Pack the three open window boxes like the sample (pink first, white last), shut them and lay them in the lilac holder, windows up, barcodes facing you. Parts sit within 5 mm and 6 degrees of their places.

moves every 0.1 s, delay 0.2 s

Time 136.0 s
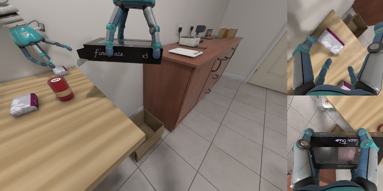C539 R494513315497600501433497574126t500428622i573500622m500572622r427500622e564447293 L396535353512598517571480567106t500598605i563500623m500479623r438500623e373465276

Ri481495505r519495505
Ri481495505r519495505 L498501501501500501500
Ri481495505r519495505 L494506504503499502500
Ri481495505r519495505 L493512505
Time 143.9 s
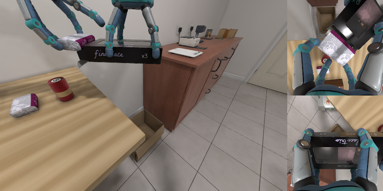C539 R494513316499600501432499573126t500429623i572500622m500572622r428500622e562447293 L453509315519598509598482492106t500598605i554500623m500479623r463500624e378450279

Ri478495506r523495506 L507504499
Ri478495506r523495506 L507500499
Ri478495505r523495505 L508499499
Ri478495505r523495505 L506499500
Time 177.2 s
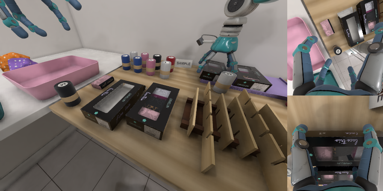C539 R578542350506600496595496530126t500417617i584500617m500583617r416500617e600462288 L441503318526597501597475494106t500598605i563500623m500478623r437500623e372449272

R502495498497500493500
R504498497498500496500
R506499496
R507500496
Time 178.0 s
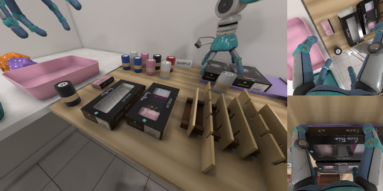C539 R581541349520597489594484531126t500417617i583500616m500583617r416500617e593462291 L441503318526597501597475494106t500598605i563500623m500478623r437500623e372449272

hold
R501498499
R503497498
Ri499500501
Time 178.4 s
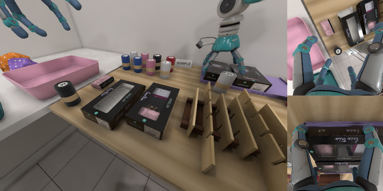C539 R582541348520597489594484531126t500417617i584500616m500583617r416500617e595462290 L441503318526597501597475494106t500598605i563500623m500478623r437500623e372449272

Ri500500501
hold
Ri499500501
R500497499 L499498499
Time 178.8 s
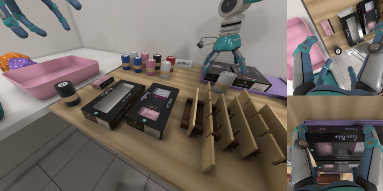C539 R583541348520597489594484531126t500417617i584500617m500583617r416500617e595462290 L441503318526597501597475494106t500598605i563500623m500478623r437500623e372449272

R498488500 L491497499
R497476500 L480496500
R497464498501500501500i499500500e503476497 L470494500
R498457495 L466494500
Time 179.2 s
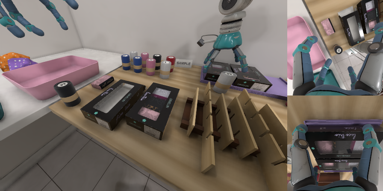C539 R582538348520597489594484531126t500417617i583500617m500583617r417500617e595461290 L439503318526597501597475494106t500598605i563500623m500478623r437500623e371449271

R497452490 L470495499
R492452485 L478496500
R478466481500500501500 L489497500
R463483479501500502500
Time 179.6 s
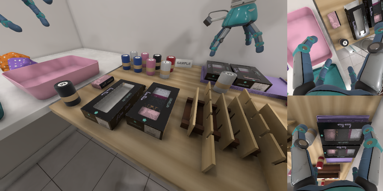C539 R581519345520598490594484531126t500417617i582500617m500583617r417500617e598449287 L426501319526597501596474494106t500598605i563500623m500478623r437500623e366448263

R454496479501500503500i501500500e491488500
R450502480501500503500
R450506481501499503500
R450506481502499503500 L500498499
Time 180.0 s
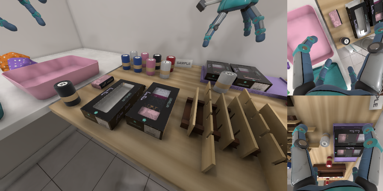C539 R565513337517598492594487531126t500417617i583500617m500583617r417500617e598440285 L424500319526597501597475494106t500598605i563500623m500478623r437500623e365448262

R451506480502500503500
R450505480501500503500
R450505481501499503500e474500507
R450506481501499503500e471499506
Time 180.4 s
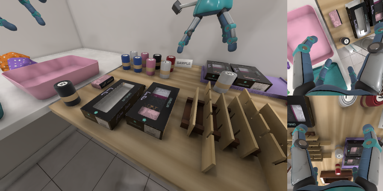C539 R543516328513599494594490531126t500417617i584500617m500583617r417500617e591440287 L424500319526597501597475494106t500598605i563500623m500478623r437500623e365448262

R451506480501500503500e471500505
R451506480502500503500
R450505480502499503500
R451505480502499503500
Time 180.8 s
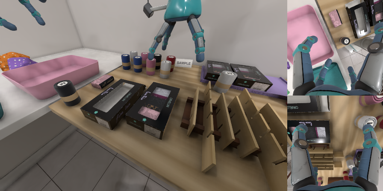C539 R521519320509599495595493532126t500417617i584500617m500583617r417500617e578440290 L424500319526597501597475494106t500598605i563500623m500478623r437500623e365448262

R451505481502500504500
R451506481501500503500e464506499
R451506480501499503500e459505497
R451506480501499503500
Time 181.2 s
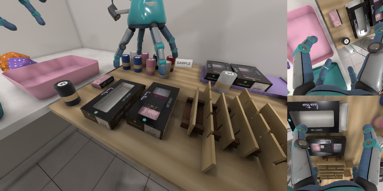C539 R499522312505600498595496532126t500417617i584500617m500583617r417500617e564442292 L424500319526597501597475494106t500598605i563500623m500478623r437500623e365448262

R455512482502500503500
R463519485502500503500
R478522491 L500499499
R491520496
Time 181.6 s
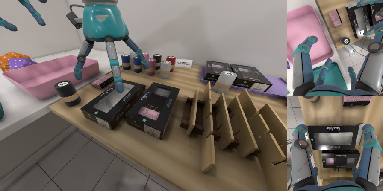C539 R479527304501600500594499533126t500417617i584500617m500583617r417500617e547446290 L424501319526597501597475494106t500598605i563500623m500478623r437500623e365448262

R498512499
hold
hold
hold
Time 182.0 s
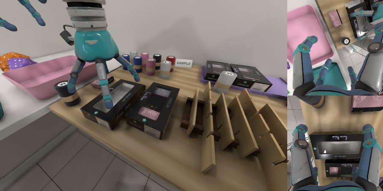C539 R475534302500600500594500533126t500417617i584500617m500583617r417500617e540452289 L424501319526597501597475494106t500598605i563500623m500478623r437500623e365448262

R502502493500499500500
R504507488
R503513491500499500500
R502517496
R500517499
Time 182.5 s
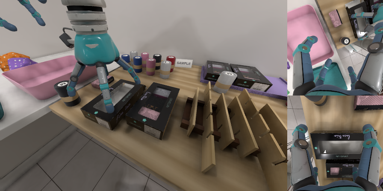C539 R476536300500600500594500534126t500417617i584500617m500583617r417500617e541452289 L424501319526597501597475494106t500598605i563500623m500478623r437500623e365448262

R500514500
R500513499
R500510499
R500505499
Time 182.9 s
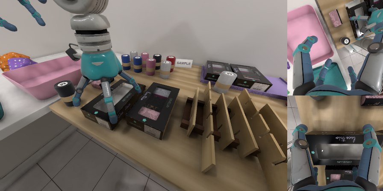C539 R476543299500600500594500534126t500417617i584500617m500583617r417500617e540457289 L424501319526597501597475494106t500598605i563500623m500478623r437500623e365448262

hold
hold
hold
Rt500508505i489500506m500491505r509500505
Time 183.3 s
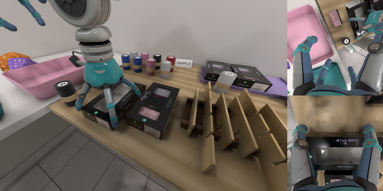C539 R476547299500600500594500534126t500417617i584500617m500583617r417500617e540459290 L424501319526597501597475494106t500598605i563500623m500478623r437500623e365448262

Rt500512506i485500506m500487506r512500506
Rt500511506i485500505r512500506
Rt500506502i499500500m500501499r501500500
Rt500501500i493500503m500493503r507500503
Rt500507502i482500506m500481506r518500506
Rt500513504i472500507m500472508r527500507
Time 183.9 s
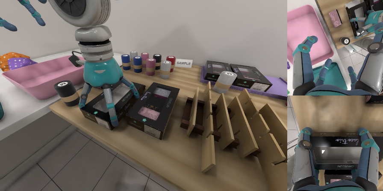C539 R476547299500600500594500534126t500425622i575500621m500578620r423500620e540459289 L424501319526597501597475494106t500598605i563500623m500478623r437500623e365448262

Ri474500506m500475507r524500506
Rr521500505
hold
hold
R500488499
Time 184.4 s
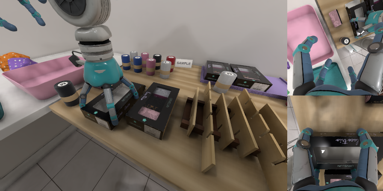C539 R476546299500600500594500535126t500427622i572500622m500573622r428500622e540459290 L424501319526597501597475494106t500598605i563500623m500478623r437500623e365448262

R500475499
R500462500
R502454499500497500500
R509453499500489500500
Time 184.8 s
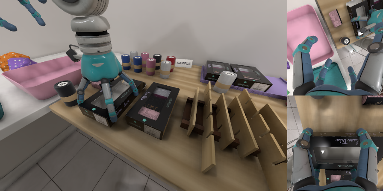C539 R476542299500600500594500534126t500427622i572500622m500573622r428500622e541456290 L424501319526597501597475494106t500598605i563500623m500478623r437500623e365448262

R516459500500480500500
R522474500500474500500
R525487500500470500500e527493504
R526493500500468500500e527494503
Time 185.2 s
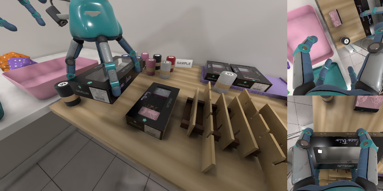C539 R480523299499600500587501549126t500427622i572500622m500573622r428500622e548445290 L424501319526597501597475494106t500598605i563500623m500478623r437500623e365448262

R526495501500468500500 L501499500
R526495501501468500500 L507504503500502500500
R526495500500468500500 L515511508500505501500
R526495500500469500500 L523519513500508501500
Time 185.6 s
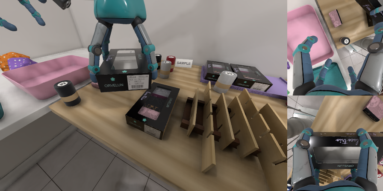C539 R491519299498600500555501583126t500427622i572500622m500573622r428500622e560443291 L424501319526597501597475494106t500598605i563500623m500478623r437500623e365448262

R526495501500469500500 L529524517500510502500
R526495501500468500500 L532526519500512502500
R526495500500468500500 L533527519500512502500e530514533
R526494500500468501500 L533528519500512502500
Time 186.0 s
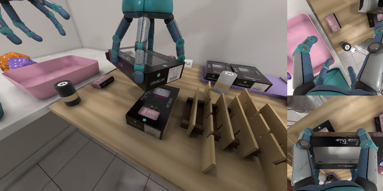C539 R502517300497600500511501599126t500427622i572500622m500573622r428500622e573444292 L433509325524597498596476483106t500598605i563500623m500478623r437500623e372453272

R526494500500468500500 L532528518500511501500
R525495500501469500500e524499494 L526532514500509501500
R522495500500471500500 L519534510500507501500
R518495499500477500500 L510529505
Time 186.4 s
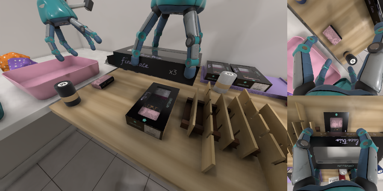C539 R512516300496600498469500595126t500427622i572500622m500573622r428500622e585445290 L446520332521598493592478468106t500598605i563500623m500478623r437500623e386460286

R513496499500484500500 L504520501501501500500
R506498499500492500500 L500510500
R501499499 L500502499
hold
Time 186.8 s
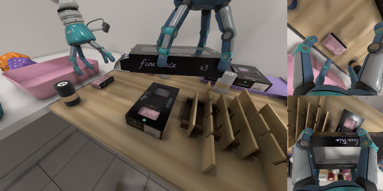C539 R522514301496600497433499575126t500427622i572500622m500573622r428500622e593445288 L453534336519598492589479461106t500598605i563500623m500478623r437500623e392467291

hold
Rt500513504i476499506r519499505
hold
L500504500
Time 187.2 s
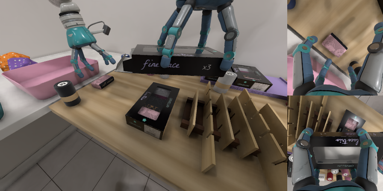C539 R522514301496600497432500573126t500427622i572500622m500573622r428500622e593445288 L453535336519598492589479460106t500598605i563500623m500478623r437500623e392468291

L500513501
L500520501
L500522500
L501520499
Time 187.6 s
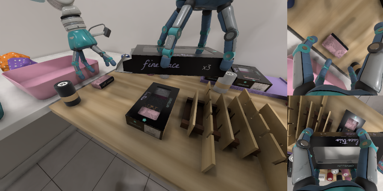C539 R522514301496600497432500573126t500427622i572500623m500573622r428500622e593445288 L453538337519598492589479460106t500598605i563500623m500478623r437500623e393469291

L500516499
L499510500500500500500
L500504499
hold
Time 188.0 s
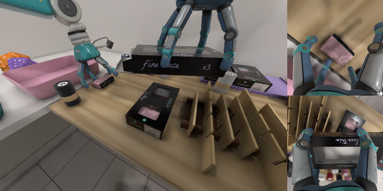C539 R522514301496600497432500573126t500427622i572500623m500573622r428500622e593445288 L453547337519598492589479460106t500598605i563500623m500478623r437500623e394474291

hold
hold
hold
Li494500500r507500500
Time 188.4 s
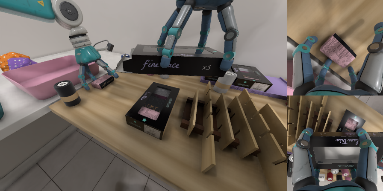C539 R522514301496600497432500573126t500427622i572500623m500573622r428500622e593445288 L453549337519598492589479460106t500598605i563500623m500478623r437500623e394475291

Li487500502r513500502
Li487500502r513500502
Ri476499506r518499505 Li487500501r513500501
Ri476499506m501477506r518499505 Li489500500r512500500
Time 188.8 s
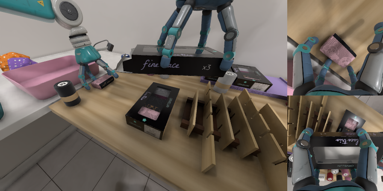C539 R522514301496600497432500573126t500427622i572500623m500573622r428500622e593445288 L453549337519598492589479460106t500598605i560500624m500478623r440500623e394475291

Ri476499505m501477506r519499505 Li491500499r510500499
Ri476499505m501477506r519499505 Li492500499r509500499
Ri476499505m501477506r519499505 Li489500499r512500499
Ri476499505m501477506r519499505 Lr513500499
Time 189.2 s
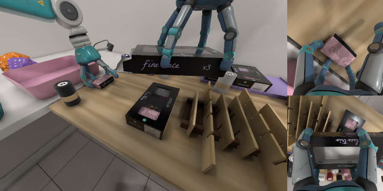C539 R522514301496600497432500573126t500427622i572500623m500573622r427500622e593445288 L453549337519598492589479460106t500598605i546500625m500478623r454500625e394475291

Ri476499505m501477506r519499505
Ri477499505r519499505 Li489500499r512500499
Ri477499505r519499505
Ri477499505r519499505 L500496499
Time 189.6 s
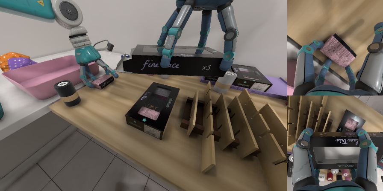C539 R522514301496600497432500573126t500427622i571500623m500573622r427500622e593445288 L453549337519598492589479460106t500598605i546500625m500478623r455500624e394475291

Ri477499505r519499505 L500486499
Ri477499505r519499505 L500473499
Ri477499505r519499505 L501460498
Rt500513504i477499505r519499505 L503451495500499500500
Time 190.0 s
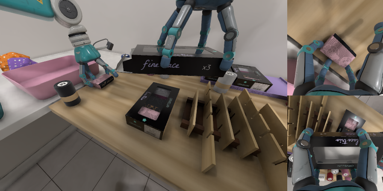C539 R522514301496600497432500573126t500427622i571500623m500573622r427500622e593445288 L453546337519598492589479460106t500598605i546500625m500478623r455500624e394474291

Ri477499505r519499505 L510448487500496501500e496471498
Ri477499505r518499505 L515451480500493501500e497470498
Ri477499505r518499505 L521456473500491501500e499473497
Ri477499505r518499505 L526462468500490501500e502475498
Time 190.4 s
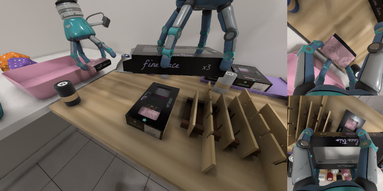C539 R522514301497600497432500573126t500427622i571500623m500573622r427500622e593445288 L455527334519598493590480463106t500598605i546500625m500478623r455500624e392463290

Ri477499505r519499505 L529469464500489502500e506479500
Ri477499505r519499505 L531473462500488501500
Ri477499505r518499505 L532482460500488501500
R500498499i477499505r518499505 L531487461500489501500
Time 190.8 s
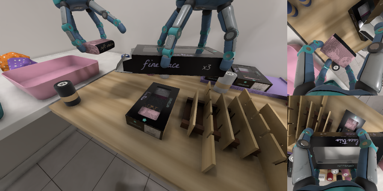C539 R522514301496600497432500573126t500427622i571500623m500573622r427500622e593445288 L466511322518598496595482476106t500598605i546500625m500478623r455500624e393452289

R501497498501499501500i477499505r518499505 L525492468500491501500
R502495496501498502500i477499505r518499505 L518495478500493501500
Ri477499505r518499505 L509497488
Ri477498505r518499505
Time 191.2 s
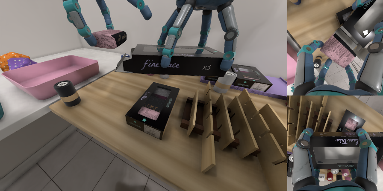C539 R522514301496600498432499573126t500427622i571500623m500573622r427500622e594445288 L478505306517599499598483492106t500598605i546500625m500478623r455500624e399447291

Ri477498505r518499505 L500499499
Ri477498505r518499505
Ri477498505r518499505
Ri477498505r518499505
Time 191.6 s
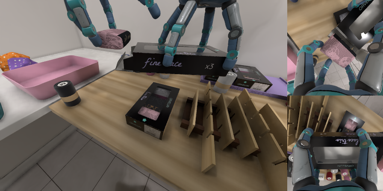C539 R522513300495600498431498572126t500427622i571500623m500573622r427500622e595445287 L481505303516599500599484495106t500598605i546500625m500478623r455500624e401446292

Ri477498505r518499505 L501501499
Ri477498505r518498505 L503504499500499499500
Ri477498505r518498505 L504508499
Ri477498505r518498505 L503512499500499500500
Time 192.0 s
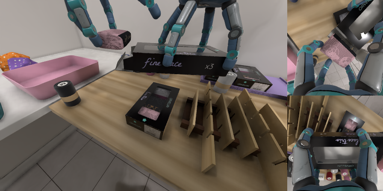C539 R522513300495600498431498572126t500427622i571500623m500573622r427500622e595445287 L481505303516599500599484495106t500598605i546500625m500478623r455500624e401446292

Ri477498505r518498505 L502514499
Ri477498505r518498505 L500514499
Ri477498505r518498505 L500511499
Ri477498505r518498505 L500506499
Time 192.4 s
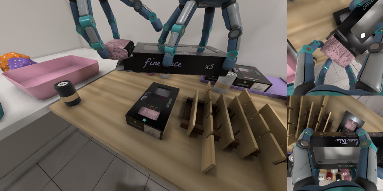C539 R522513300495600498431498572126t500427622i571500623m500573622r427500622e595445287 L482510303517599500599483496106t500598605i546500625m500478623r455500624e402449293

Ri477498505r518498505 L502501499
Rt500514504i477498505r518498505 L505496499
Ri477498505r518498505 L507494499
Ri477498505r518498505 L508496499
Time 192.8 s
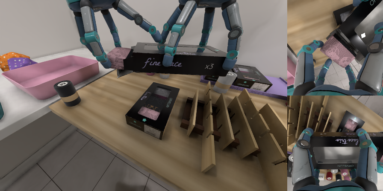C539 R522513300495600498431498572126t500427622i571500623m500573622r427500622e595445287 L483514303517599499599483496106t500598605i546500625m500478623r455500624e403451294

Ri477498505r518498505 L508499499
Ri477498505r518498505 L506500499
Ri477498505r518498505 L503500499
Ri477498505r518498505
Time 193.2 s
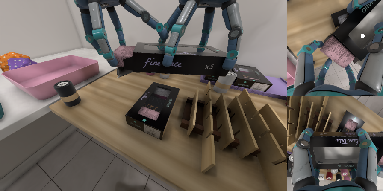C539 R522513300495600498431498572126t500427622i571500623m500573622r427500622e595445287 L486513303517599500599483496106t500598605i546500625m500478623r455500624e406451295

Ri477498505r518498505
Ri477498505r518498505
Ri477498505r518498505
Ri477498505r518498505 Li511500500r488500500
Ri477498505r518498505 Li513500499r487500499
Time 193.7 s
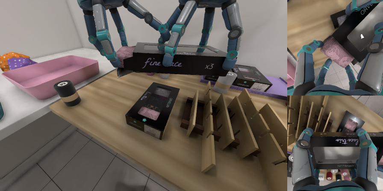C539 R522513300495600498431498572126t500427622i571500623m500573622r427500622e595445287 L487514303517599500599483496106t500598605i546500625m500478623r455500624e407451295

Ri477498505r518498505 Li513500499r487500499
Ri477498505r518499505 Li512500498r487500498
Ri477498505r518499505 Lr492500499
Ri477498505r518499505 Li504500499
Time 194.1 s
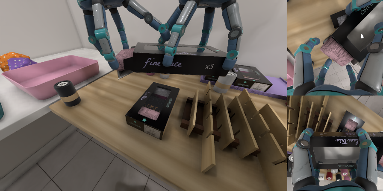C539 R522513300495600498431498572126t500427622i571500623m500573622r427500622e595445287 L487514303517599500599483496106t500598605i558500624m500478623r444500624e407451295

Ri477498505r518499505 Li501500500
Ri477498505r518499505
Ri477498505r518499505
Ri477499505r518499505
Ri477499505r518499505
Ri477499505r518499505
Ri477499505m499476506r518499505
Ri477499505m499476506r518499505 L500500498500500499500
Ri477499505m499476506r518499505 L499503498500500498500e497501499
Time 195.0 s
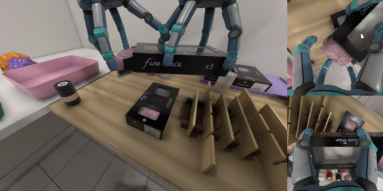C539 R522513300495600498431498572126t500427622i571500623m500573622r427500622e595445287 L487514303517599500599483496106t500598605i563500623m500478623r437500623e407451295

Ri477499505m499476506r518499505 L499504498500500497500e497502499
Ri477499505m499476506r518499505 L503501499500500496500
Ri477499505m499476506r518499505 L506499499500500496500
Ri477499505m499476506r518499505 L507496499500500496500
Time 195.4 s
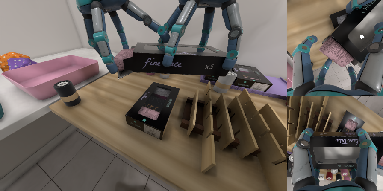C539 R522513300495600498431498572126t500427622i571500623m500573622r427500622e595445287 L487515303519598499598481496106t500598605i563500623m500478623r437500623e405451295

Ri477499505m499476506r518499505 L509494499500500495500
Ri477499505m499476506r518499505 L510493499500499495500
Ri477499505m499476506r518499505 L511495498500500496500
Ri478499505m499476506r518499505 L512497498500500497500
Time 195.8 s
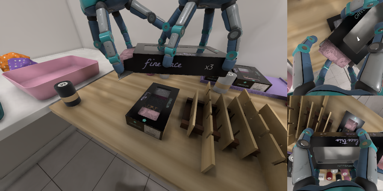C539 R522514300495600498431498572126t500427622i571500623m500573622r427500622e595445287 L490514302526597499597474496106t500598605i563500623m500478623r437500623e405453295

Ri478499505m499476506r518499505 L512498498500500497500
Ri478499505m499476506r518499505 L512498499
Ri477499505m499476506r517499505 L511498499500500498500
Ri478499505m499476506r517499505 L509498499
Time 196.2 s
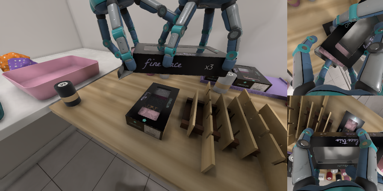C539 R522514300495600498431498572126t500427622i571500623m500573622r427500622e595445287 L495513302531595499595469497106t500598605i563500623m500478623r437500623e407454296

Ri478499505m499476506r518499505 L506499499
Ri478499505m499476506r518499505
Ri478499505m499476506r518499505
Ri478499505m499476506r518499505
